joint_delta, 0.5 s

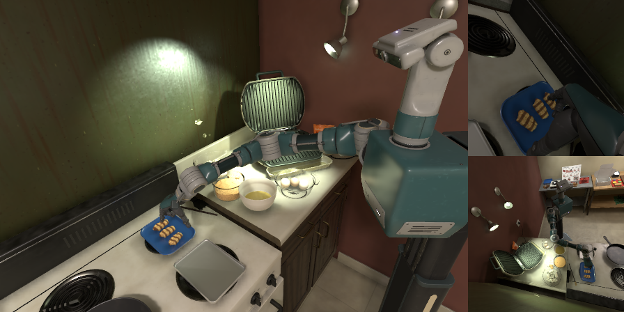R joints 75 26 -80 68 44 -67 62, 727 -110 63, 1 0 -100, 97 -22 1, 68, tips 15 -11 123, 15 102 125, 6 43 79, -10 40 66, -21 39 60. Torso joints 768. Base. Camera 394 557 714, 11 -87 -49, -99 -9 -7

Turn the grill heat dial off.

R509514507527503469515491t500510501i500495500m500500495r500500500l500500499 B500500500
